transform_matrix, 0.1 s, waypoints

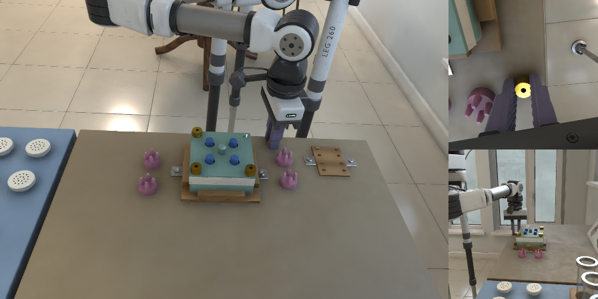R 527 106 15, -1 1 -100, -88 -48 0, 16. Base. Camera 1074 155 489, -70 -19 -69, -33 94 8
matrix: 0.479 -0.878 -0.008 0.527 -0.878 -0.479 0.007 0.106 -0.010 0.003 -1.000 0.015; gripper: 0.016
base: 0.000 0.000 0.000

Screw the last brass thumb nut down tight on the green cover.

matrix: 0.979 -0.204 -0.008 0.534 -0.204 -0.979 0.002 0.101 -0.008 0.000 -1.000 0.081; gripper: 0.011
